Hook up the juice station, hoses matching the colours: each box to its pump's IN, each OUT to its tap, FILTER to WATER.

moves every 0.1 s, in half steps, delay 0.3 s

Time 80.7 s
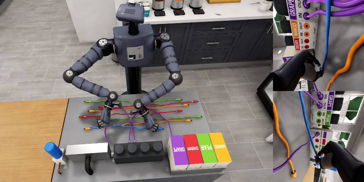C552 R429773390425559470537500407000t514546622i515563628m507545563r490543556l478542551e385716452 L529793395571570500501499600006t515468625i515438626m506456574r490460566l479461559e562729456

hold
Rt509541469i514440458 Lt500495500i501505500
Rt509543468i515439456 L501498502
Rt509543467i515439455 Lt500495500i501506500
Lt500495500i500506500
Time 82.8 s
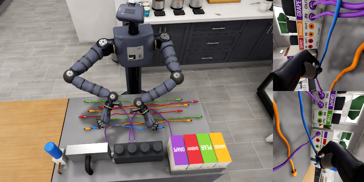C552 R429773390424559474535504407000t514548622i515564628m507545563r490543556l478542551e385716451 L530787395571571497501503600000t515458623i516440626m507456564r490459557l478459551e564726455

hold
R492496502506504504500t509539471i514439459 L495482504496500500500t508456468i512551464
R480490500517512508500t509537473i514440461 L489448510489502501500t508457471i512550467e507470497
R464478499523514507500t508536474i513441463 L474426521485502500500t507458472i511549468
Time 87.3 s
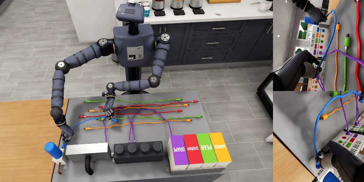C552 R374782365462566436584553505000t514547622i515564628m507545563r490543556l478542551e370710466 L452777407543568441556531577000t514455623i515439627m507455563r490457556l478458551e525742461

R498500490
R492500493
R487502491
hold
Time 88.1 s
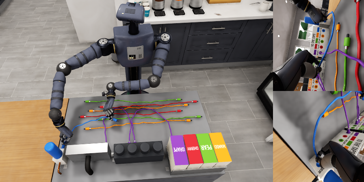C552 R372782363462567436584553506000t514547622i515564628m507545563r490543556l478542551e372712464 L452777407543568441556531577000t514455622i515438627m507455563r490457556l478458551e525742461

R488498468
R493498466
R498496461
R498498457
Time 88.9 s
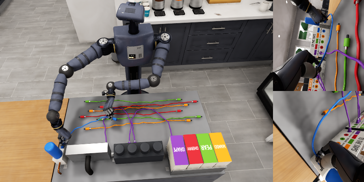C552 R370783361463569438584553508000t516549621i517565628m507545563r490543556l478542551e376714459 L451777409543568440556531576000t514454622i515438627m507455563r490457556l478458551e525742461

hold
hold
R504494456
R508490455
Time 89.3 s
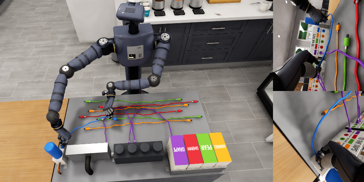C552 R370783360463569438584553508000t517549621i517565628m507545563r490543556l478542551e377714458 L452777409543568441556531577000t514454622i515438627m507455563r490457556l478458551e525741461

R508488455
R506492455
R503496459t504531479i509442466 L498506492
hold
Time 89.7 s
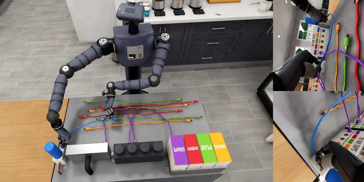C552 R371783360462569438584553508000t517549621i518566628m507545563r490543556l478542551e377714458 L452777408543568441556531577000t514454622i515438627m507455563r490457556l478458551e525742461

hold
hold
R502498475e498490501
R501498488e484486514
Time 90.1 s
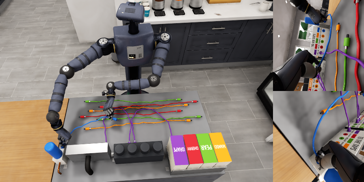C552 R371782359462569438584553508000t517550621i518566629m507545563r490543556l478542551e378714457 L452777408543568441556531577000t514454622i515438627m507455563r490457556l478458551e525742461

R498500496
R499500503
R501498502
R500498500 L500498500
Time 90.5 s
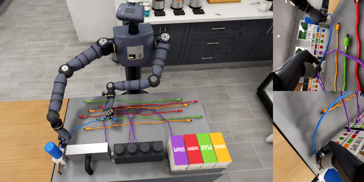C552 R371782360462568437584554508000t516550621i517566629m507545563r490543556l478542551e376712459 L452777408543568441556531577000t514454622i515438627m507455563r490457556l478458551e525741461

R500496500
hold
Rt507530480i510445469
R499496503t506520488i508453478m500500502r500499502l501499501
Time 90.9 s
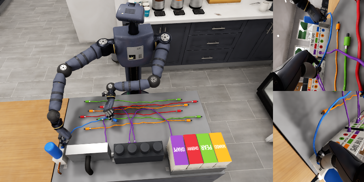C552 R371782360462567436584553506000t514550621i516566628m507545563r490543556l478542551e374712461 L452778407543569441556530577000t514454622i515438627m507455563r490457556l478458551e525741461

R498496505t503499499i503476492m500499504r500498506l501498505
R498494505t502484503i500494497m500497508r500497507l501497506
R496488506t503484503i500498497m500499508r500499507l500500505
R496474511500502496500t503485503i499499497l500500503
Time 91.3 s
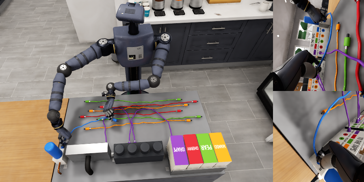C552 R371782360462567436584553506000t513549621i516566628m507545563r490542556l478541551e374712462 L452778407543569441556530577000t514454622i515438627m507455563r490457556l478458551e525741462

R500462515500500491500t501494501i500496497m500501503r500500502l500500503 L502498504
R505454531499500489500t500499500i500494497m500500502r500500502l500500502
R515452546501502488500i500498500 L502500499
R525452568500504487500t499501500i500500501l501500501 L501500497
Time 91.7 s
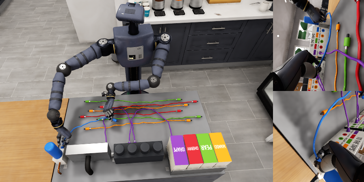C552 R371780361463567436585552505008t515532624i515567626m507543572r490540564l478540557e372711463 L451778407543569441556530577000t514454622i515438627m507455563r490457556l478458551e525741461

R534456583502504486500 L503500497e503514505
R542460591502504486500 L504498494e503518507
R547466593500506487500 L507498490498500501500e505516506
R551470591500506487500 L509498485e506512504
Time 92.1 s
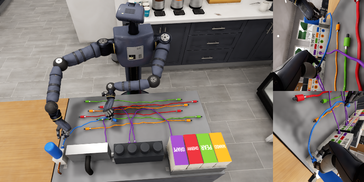C552 R374771371468570437589545504007t515531624i515562625m507543574r490540566l478539559e364707474 L451778407543569441556530577000t514454622i515438627m507455563r490457556l478458551e525741461

R553474590502506486500 L509500482497500499500e506512504
R554476588501506484500 L509500481e504510505
R555478589500506485500 L509498481498500501500e504510505
R556478589500506485500 L510496478
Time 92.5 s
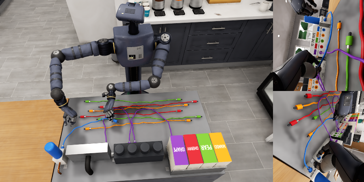C552 R383763390472573438593536501006t515531624i516562625m507543574r490540566l479539560e356707492 L453777405543568441556531577000t514454622i515438627m507455563r490457556l478458551e526745463

R560480587501506484500 L510498480497500499500
R565480583501506484500e499524564 L510498478
R567482579500506487500 L510500478497500499500
R569486567500508496500 L509498481
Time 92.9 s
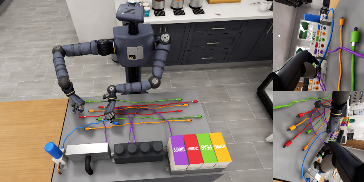C552 R395758409478576439597525496006t515531624i516562625m507543574r490540566l479539560e353710509 L454777400543567440556532577000t514454622i515438627m507455563r490457556l478458551e527746464

R566492553502506508500 L508498483496500502500
R549494530504504518500 L508498483
R525498511504502522500 L509500485
R508500498502502519500 L504500489
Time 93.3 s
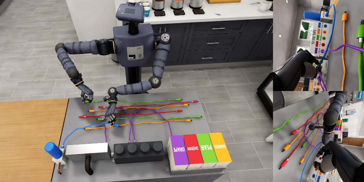C552 R409754426481577440598517491006t515531624i516562625m507543574r490540566l479539560e352714521 L456777396544566439556533576000t514454622i515438627m507455563r490457556l478458551e527745463

R502500499501500513500 L502500495
R501500502501500506500
hold
hold
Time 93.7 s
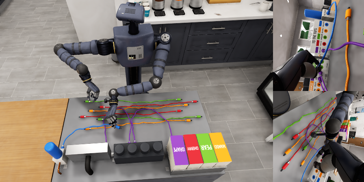C552 R415754430469575441594531489006t515531624i516562625m507543574r490540566l479539560e352711514 L458777393544566439556534576000t514454622i515438627m507455563r490457556l478458551e528745463

hold
hold
B500500493
B500500482
B500500467
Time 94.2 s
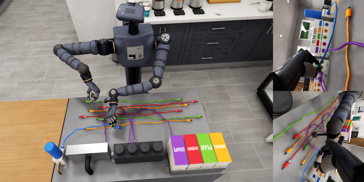C552 R415754430467574442594534489006t515531624i516562625m507543574r490540566l479539560e352711512 L458777392544566438556534576000t514454622i515438627m507455563r490457556l478458551e528745463

L496500502 B500500455
R496498502 B500500444
L496498502 B500500436
R499500503 L499498503 B500500429
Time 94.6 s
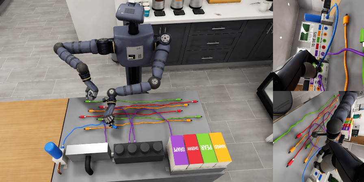C552 R410754433464574443593534485006t515531624i516562625m507543574r490540566l479539560e351711519 L451777394541566436559534573000t514454622i515438627m507455563r490457556l478458551e524745461

B500500425
B500500423
B500500424
L500500500 B500500427
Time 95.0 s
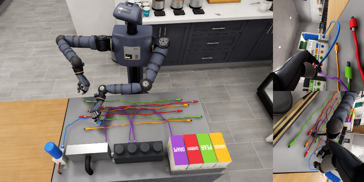C552 R391753450454574451589534468006t515531624i516562625m507543574r490540566l479539560e349711545 L423777404528566430572534561000t513454622i515438627m507455563r490457556l478458551e508745456

B500500433
B500500440
B500500450
B500500461
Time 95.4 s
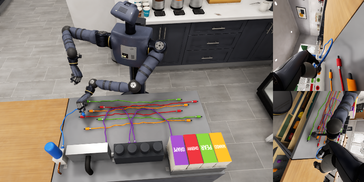C552 R372754474444574462579534449006t515531624i516562625m507543574r490540566l479539560e353711576 L394777422512566425584534543000t513453622i515438627m507455563r490457556l478458551e488745453

R501498497 L503500497 B500500474
B500500487
R502500495 L503500497500500500500
R503500497
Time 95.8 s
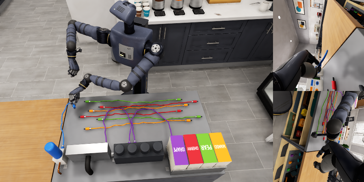C552 R363754493439574471570533437006t515531624i516562625m507543574r490540566l479539560e360711596 L376777438500565424589534530000t513453622i515438627m507455563r490457556l478458551e474745454

hold
hold
L501498502
hold
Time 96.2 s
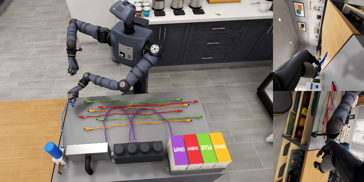C552 R362753495439574473569534436006t515531624i516562625m507543574r490540566l479539560e361711599 L374777440499565424590534528000t513453622i515438627m507455563r490457556l478458551e472745454

hold
hold
L502500499 B500500499
L505500496 B500500497
R500500504 L507500492500498500500 B500500493
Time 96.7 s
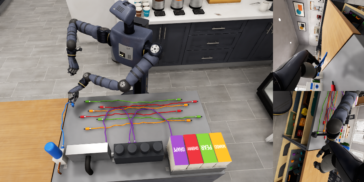C552 R362753495439574473569534436006t515531624i516562625m507543574r490540566l479539560e361711599 L374777440499565424590534528000t513453622i515438627m507455563r490457556l478458551e472745454

R497500508500502500500 L507498492 B500500490
R497500512 L507498492500498500500 B500500487
R495500513500504500500 L510500489500496500500 B500500485
R497498512 L515500484500496500500 B500500482
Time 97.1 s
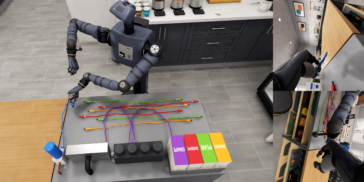C552 R362754497438574474568534435006t515531624i516562625m507543574r490540566l479539560e361711600 L374777440499565424590534528000t513453622i515438627m507455563r490457556l478458551e472745454

R498498510500502500500 L519500480500496500500 B500500481
R498500510500502500500 L522500477500494500500 B500500479
R499500507 L523500474500494500500 B500500478
R499500507500502500500 L526498470500492500500 B500500477
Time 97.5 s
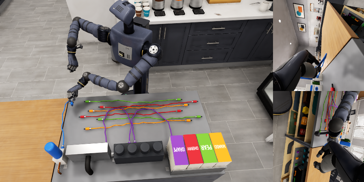C552 R359753506437574478563534430006t515531624i516562625m507543574r490540566l479539560e366712608 L372777442497565424590534526000t513453622i515438627m507455563r490457556l478458551e470746453

R498500505 L527498468500492500500 B500500477
R500500504 L529500467500492500500 B500500477
L529500467500492500500e518498476 B500500477
L529500467500492500500e518496476 B500500478
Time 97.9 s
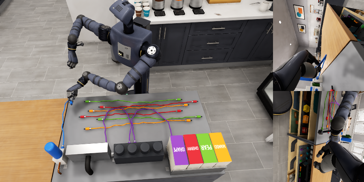C552 R356753516435574483558534425006t515531624i516562625m507543574r490540566l479539560e372712617 L371777444496565424591534525000t513453622i515438627m507455563r490457556l478458551e468747451

R501500497 L528498465500492500500 B500500480
R502500495 L529500467500492500500 B500500481
R501500493 L527500468500492500500 B500500483
R501500493500498500500 L524500471500492500500 B500500485
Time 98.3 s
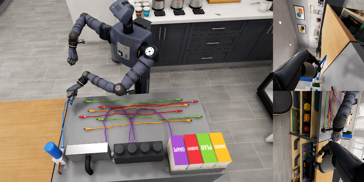C552 R355753525434574488552533422006t515531624i516562625m507543574r490540566l479539560e378713625 L370777444496565424591534524000t513453622i515438627m507455563r490457556l478458551e465747447

R500500491 L521500475500494500500 B500500489
R502500490500498500500 L520500477500494500500 B500500491
R501500488500496500500 L517498479 B500500494
R501498488 L513498485500496500500
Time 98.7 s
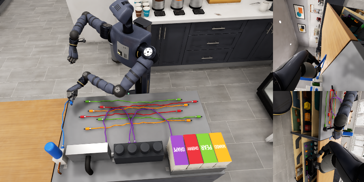C552 R354754530434574490549533420006t515531624i516562625m507543574r490540566l479539560e381712630 L371777443496565424591534525000t513453622i515438627m507455563r490457556l478458551e464748444

R501498488500498500500 L510500489
R501500488500498500500 L507500492500498500500
R500500491 L506500493
hold
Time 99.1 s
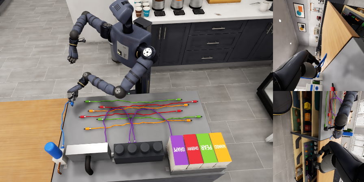C552 R354753530434574490550533420006t515531624i516562625m507543574r490540566l479539560e380711630 L373777441498565424590534527000t513453622i515438627m507455563r490457556l478458551e465748442

hold
hold
L505498487502502499500
L508498470503502497500
L514496449504504494500
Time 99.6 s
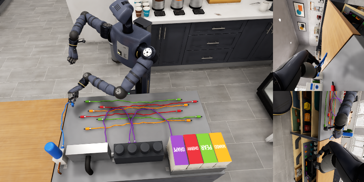C552 R354753528434574489550533420006t515531624i516562625m507543574r490540566l479539560e379711629 L374777440498565424590534528000t513453622i515438627m507455563r490457556l478458551e466748442

L519494436506506493500
L524494418506510495500
L528496408508512494500e558478445
L530498402507512492500e561470446
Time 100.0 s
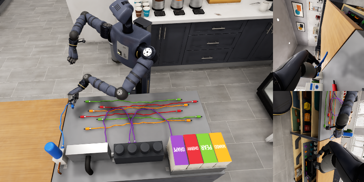C552 R354753528434574489550533420006t515531624i516562625m507543574r490540566l479539560e379711629 L376776434499567425591531527000t513453622i515438627m507455563r490457556l478458551e469747438

L529498401507514492500e561470450
L530500402507516492500e561472456
L531502404507514490500e556472463
L531506404508514490500e546470470
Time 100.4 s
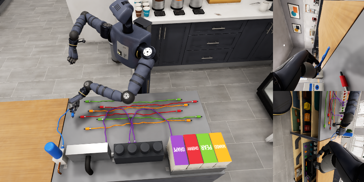C552 R354753528434574489550533420006t515531624i516562625m507543574r490540566l479539560e379711629 L381776416497570429594525521000t513453622i515438627m507455563r490457556l478458551e481743427

L530510402509512487500e537468474
L528514403508506483500
L523518408507500481500
L517520417507496481500
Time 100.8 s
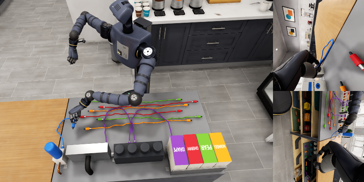C552 R354753528434574489550533420006t515531624i516562625m507543574r490540566l479539560e379711629 L387777395495575434598517512000t513453622i516438627m507455563r490457556l478458551e493737419

L512518431505492487500
L506514451501490493500
L503510468501492497500
L501504484
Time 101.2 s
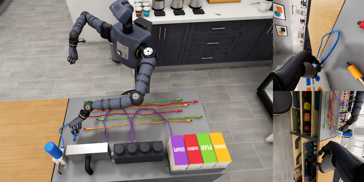C552 R354753528434574489550533420006t515531624i516562625m507543574r490540566l479539560e379711629 L393780376504578438599504511000t513453622i516438627m507455563r490457556l478458551e494731416

L500500496500498500500
L500500500
hold
L500502500
